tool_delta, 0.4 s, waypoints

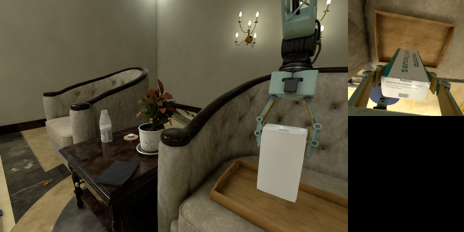R 365 233 476, -14 95 -27, 76 -7 -64, 115. Base. Camera 940, 1 28 96, 100 -2 0

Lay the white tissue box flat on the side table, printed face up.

R385401506485502503496 B500500500
